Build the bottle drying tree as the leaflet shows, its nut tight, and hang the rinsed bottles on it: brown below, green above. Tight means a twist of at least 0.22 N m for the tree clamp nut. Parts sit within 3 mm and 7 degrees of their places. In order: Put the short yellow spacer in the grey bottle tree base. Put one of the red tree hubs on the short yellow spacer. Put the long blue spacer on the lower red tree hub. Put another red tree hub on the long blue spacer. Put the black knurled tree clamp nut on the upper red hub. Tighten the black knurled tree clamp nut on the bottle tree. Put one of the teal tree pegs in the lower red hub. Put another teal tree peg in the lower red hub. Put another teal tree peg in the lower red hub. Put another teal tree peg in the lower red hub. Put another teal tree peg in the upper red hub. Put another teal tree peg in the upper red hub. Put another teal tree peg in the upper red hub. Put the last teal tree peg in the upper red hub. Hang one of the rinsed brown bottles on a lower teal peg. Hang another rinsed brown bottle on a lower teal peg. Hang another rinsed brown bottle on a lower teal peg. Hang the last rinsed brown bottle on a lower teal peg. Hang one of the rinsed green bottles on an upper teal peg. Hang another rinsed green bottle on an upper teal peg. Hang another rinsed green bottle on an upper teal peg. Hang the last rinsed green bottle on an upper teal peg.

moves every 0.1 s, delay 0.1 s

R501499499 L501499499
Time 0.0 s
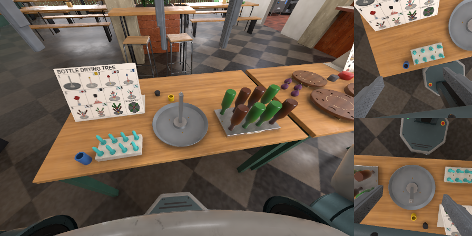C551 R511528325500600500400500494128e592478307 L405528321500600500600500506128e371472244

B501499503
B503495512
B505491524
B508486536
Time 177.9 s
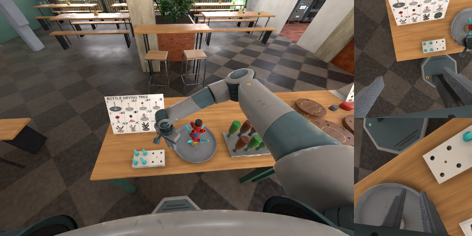C551 R491670328509599494422511562030e562567342 L405527321500600500600500507128e371471243

R425509478490526523500e494538492
R427508479490525523506e494540490
R433508482490523521500
R442506485492520518500
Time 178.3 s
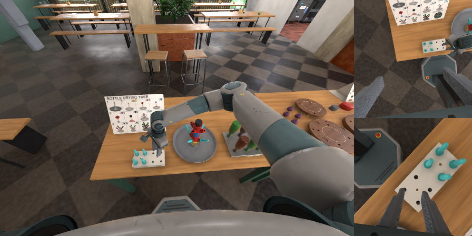C551 R467673322482597484441502580036e560578340 L405527321500600500600500507128e371471243

R457505489494515514500
R470503492496511510500
R484502495
R493500497499503504500
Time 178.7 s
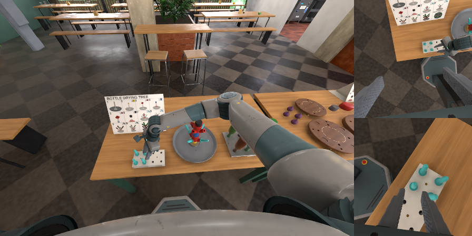C551 R453675318466592482455501589036e558588337 L405527321500600500600500507128e371471243

R498499498
hold
hold
R499503498
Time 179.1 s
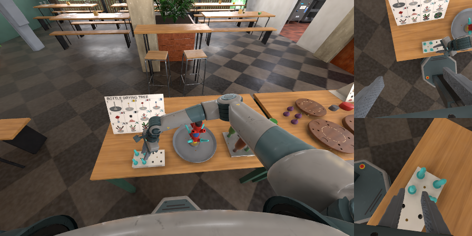C551 R452675318463591482456500590036e558590336 L405527321500600500600500506128e371471243

R497508497
R494518495
R491525494
R489529493
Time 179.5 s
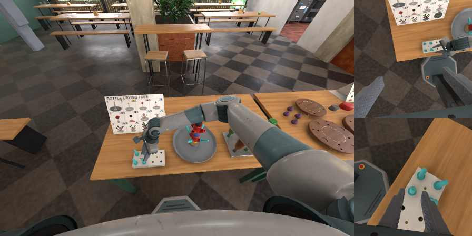C551 R450678317463591482456500590036e557592336 L405527321500600500600500507128e371471243

R488528493
R491523494
R494517496
R497509497
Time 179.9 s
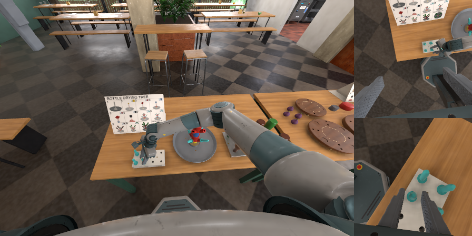C551 R447687315463591482456500590036e552598333 L405527321500600500600500507128e371471243

hold
hold
hold
R501499499500500501464
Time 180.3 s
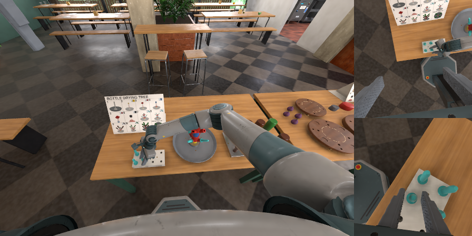C551 R446689315463591482456500590036e551600332 L405527321500600500600500506128e371471243

hold
hold
hold
hold
hold
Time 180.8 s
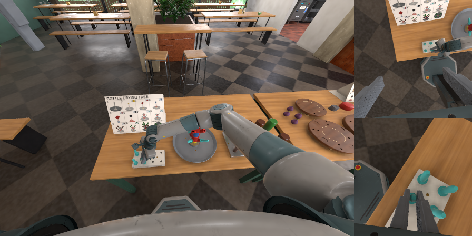C551 R446689315463591482456500590014e552600332 L405527321500600500600500507128e371471243

R501492499
R501485499
R502475500
R503470502
R510466511499502500500e513478511
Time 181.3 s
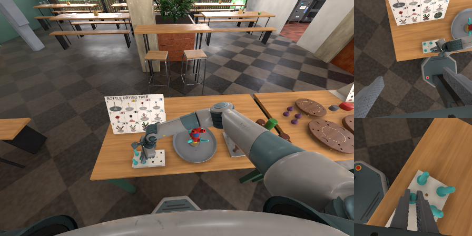C551 R446685315463591482456500590014e552598333 L405527321500600500600500507128e371471243

R519466522497504501500e524477511
R529468535495506502500
R537471544494508503500
R541473550493509504500
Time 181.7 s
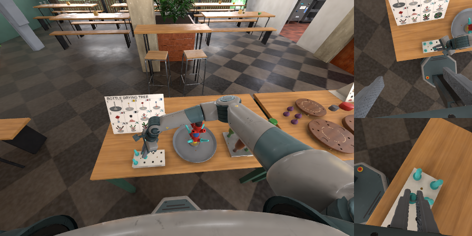C551 R451675321461590481459501591014e559591336 L405527321500600500600500507128e372471243

R543475552493510504500
R543477553493510504500
R543479554493510503500
R544479554493510503500
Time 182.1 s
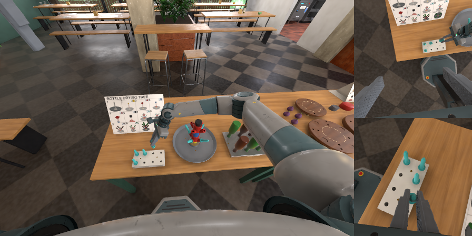C551 R463667337456587479469507595014e575587336 L405527321500600500600500506128e371471243

R545479553493510503500
R547479551492510504500
R549479549492510504500
R551478547492511504500
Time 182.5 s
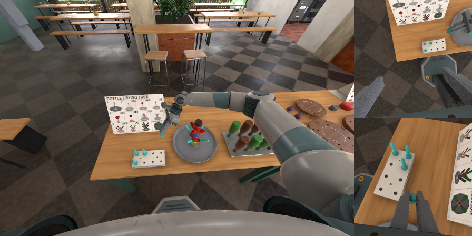C551 R478661355450584477479514597014e587585335 L405527321500600500600500507128e371471243

R553477544491511504500
R556476540491511504500
R558475536490512504500
R560474530489512504500
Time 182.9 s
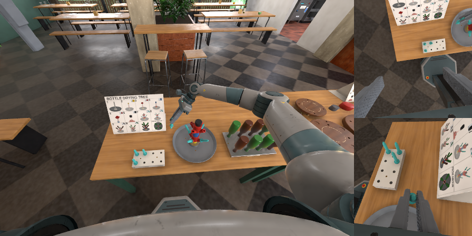C551 R494654369444579475490523597014e596584332 L405527321500600500600500507128e371471243

R562473525488512504500
R564473519488512504500e530488490
R566472513488511504500e532489487
R567472507487511504500e533489485
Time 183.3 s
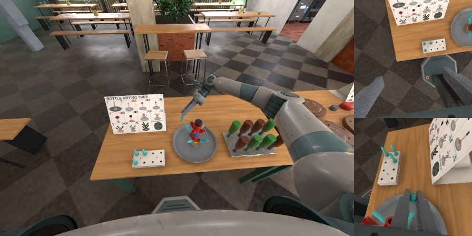C551 R513646378437573474501535594014e606581328 L405527321500600500600500506128e371471243

R567473502487511504500
R565477497486512504500
R561482493486511504500
R549492488488510504500
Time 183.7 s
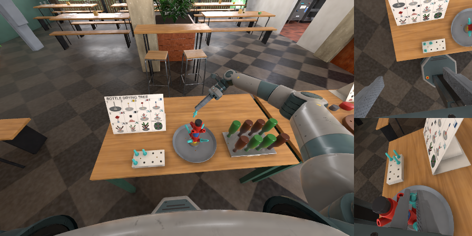C551 R535637380430566473511548587014e618578322 L405527321500600500600500507128e371471243

R535502485491508503500
R518509485494505502500
R506511488
R500508492
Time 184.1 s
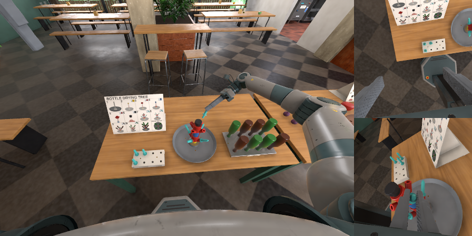C551 R547637377425560473518558580014e626579316 L405527321500600500600500507128e370471243

hold
hold
hold
hold
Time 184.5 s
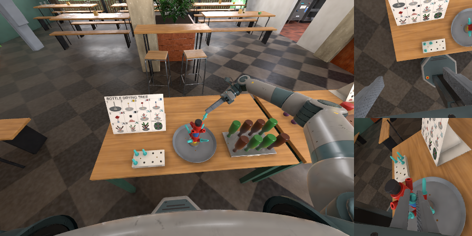C551 R548639375425560472518559579014e627580315 L405527321500600500600500507128e371471243

hold
hold
R498499498
hold
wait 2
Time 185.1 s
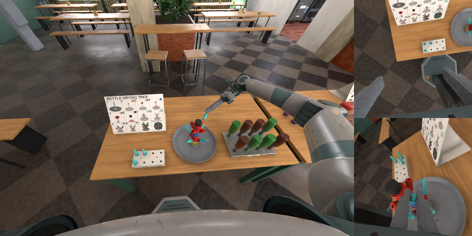C551 R547639375425560472518559579014e627580315 L405527321500600500600500507128e370471243

hold
R498502498
R496505497
R494508495
R494510494
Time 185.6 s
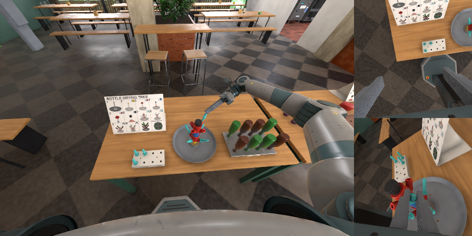C551 R547640374425560472518559579014e627580315 L405527321500600500600500507128e370471243

R493511492
R493513490
R492513490
R493511491
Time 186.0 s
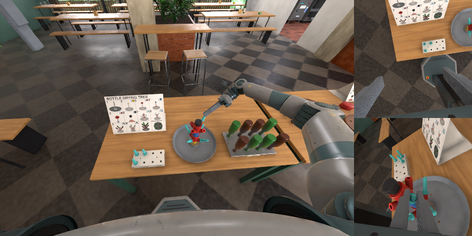C551 R544644372425560472518559579014e627582314 L405527321500600500600500507128e370471243

R495506494
hold
hold
hold
R499500498500501500516
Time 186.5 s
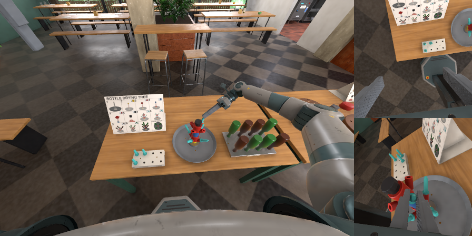C551 R543646371425560472518559579014e627584313 L405527321500600500600500507128e370471243

hold
R500499499
R501497500
R503494502
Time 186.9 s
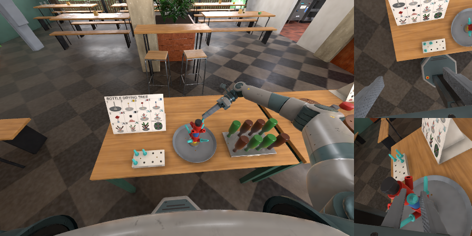C551 R543646371425560473519559579030e627584313 L405527321500600500600500507128e371471243

R505490505
R510482511
R512475515
R509472514501498500500
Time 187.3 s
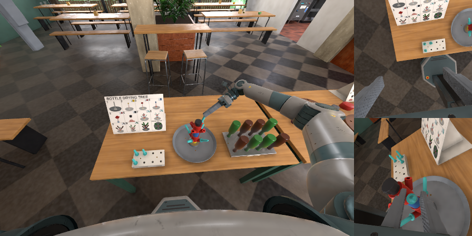C551 R545643373424560473519559578030e627583314 L405527321500600500600500507128e370471243

R500474509503497499500
R484477498506494498500
R467479488509492497500e497485507
R453482479512490496500
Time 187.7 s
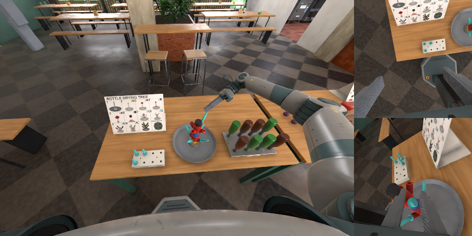C551 R544635375426562472516556581030e626579316 L405527321500600500600500507128e370471243

R444485475513489496506
R440489472514488496500
R438494470514488496500
R438500470513488496500
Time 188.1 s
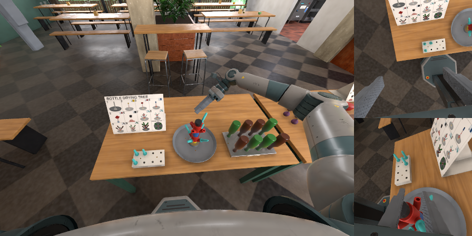C551 R527631368433569473508543590036e625574319 L405527321500600500600500507128e371471243

R438507470513488496500
R439514469512487496500e465501522
R440520470512487496500e462503522
R442525471511487496500e458505522
